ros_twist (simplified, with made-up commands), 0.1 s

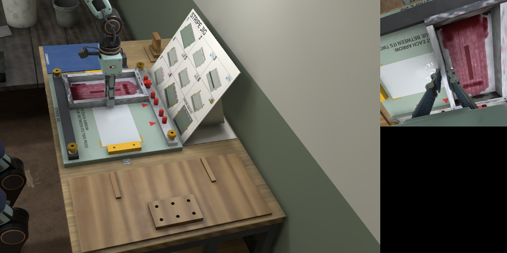R 475 2 46, 0 0 -100, -1 100 0, 15. Base. Camera 251 -1200 943, 31 71 -63, 94 -31 12

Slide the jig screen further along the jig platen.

twist: {linear: {x: 0.001, y: 0.000, z: 0.024}, angular: {x: 0.00, y: 0.00, z: 0.00}}
gripper: {position: 0.000}
cmd_vel: {linear: {x: 0.000, y: 0.000}, angular: {z: 0.00}}
